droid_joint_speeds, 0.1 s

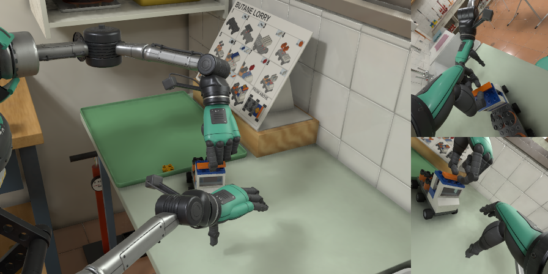R joints 65 55 -73 106 -127 28 -153, 567 -95 64, 26 29 -92, 77 52 38, 96, tips 15 -12 123, 21 106 124, 4 106 125, -13 107 122, -28 104 102. L joints 92 29 -85 74 114 -68 -52, 542 21 124, -1 0 -100, 3 100 0, 4, tips 18 -33 107, 19 -59 108, 6 -45 62, -10 -42 56, -22 -42 51. Torso joints 266. Base. Camera 391 -802 674, 14 86 -49, 99 -16 1

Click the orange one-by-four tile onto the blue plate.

[0.00, 0.00, 0.00, 0.01, 0.00, 0.00, 0.00, 0.00, 0.000, 0.000, 0.000, 0.000, 0.000, 0.000, 0.000, 0.000, 0.000, 0.000, 0.000, 0.000, 0.000, 0.000, 0.000, -0.05, -0.01, 0.02, -0.04, 0.04, 0.00, 0.03, 1.00, 0.000, 0.000, 0.000, 0.000, 0.000, 0.000, 0.000, 0.000, 0.000, 0.000, 0.000, 0.000, 0.000, 0.000, 0.000, 0.000, 0.000, 0.000, 0.00]
